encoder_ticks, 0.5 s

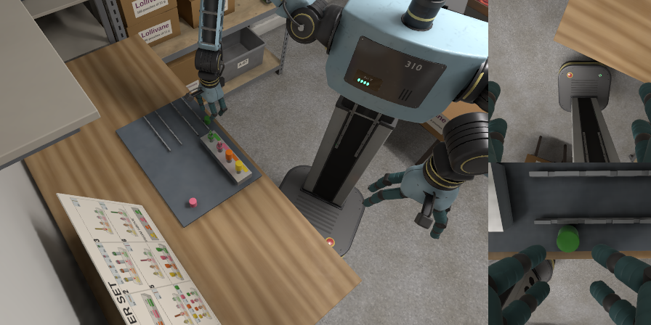R joints 14 122 -75 129 -97 26 -50, 184 -475 58, 0 0 -100, -41 -91 0, 37, tips 18 -27 131, 19 26 131, -19 26 131, -19 -26 131. L joints 102 37 -76 101 -76 109 -22, 434 126 371, 0 0 -100, 0 -100 0, 112, tips 19 66 131, 19 -66 131, -19 -66 131, -19 66 131. Torso joints 783. Base. Camera 830 -38 965, -48 -22 -85, -48 88 4
2202,3442,1196,3511,947,2346,1483,37,18,-27,131,19,26,131,-19,26,131,-19,-26,131,3209,2474,1185,3202,1187,3285,1794,112,19,66,131,19,-66,131,-19,-66,131,-19,66,131,783,0,0,2048

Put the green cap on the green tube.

2189,3381,1189,3475,882,2342,1536,38,18,-27,131,19,26,130,-19,26,131,-19,-26,132,3209,2474,1185,3203,1187,3285,1794,112,19,66,131,19,-66,131,-19,-66,131,-19,66,131,783,0,0,2048
